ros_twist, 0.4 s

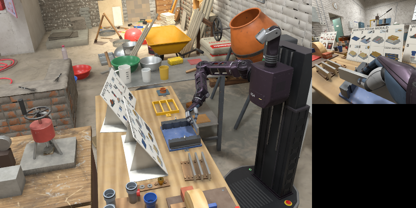R 469 -112 112, 20 70 -69, 98 -14 14, 3, tips 15 32 103, 17 49 106, 7 47 105, -11 44 102, -23 43 92. Base. Camera 1220 1140 1031, -34 -81 -48, -91 41 -6

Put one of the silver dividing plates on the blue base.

twist: {linear: {x: -0.015, y: -0.055, z: -0.046}, angular: {x: -0.01, y: -0.02, z: 0.02}}
gripper: {position: 0.000}
thumb: {thumb_x: -0.002, thumb_y: -0.001, thumb_z: 0.003}
index: {index_x: 0.000, index_y: 0.000, index_z: 0.000}
middle: {middle_x: 0.000, middle_y: 0.000, middle_z: 0.000}
ring: {ring_x: 0.000, ring_y: 0.000, ring_z: 0.000}
little: {little_x: 0.000, little_y: 0.000, little_z: 0.000}
cmd_vel: {linear: {x: 0.000, y: 0.000}, angular: {z: 0.000}}
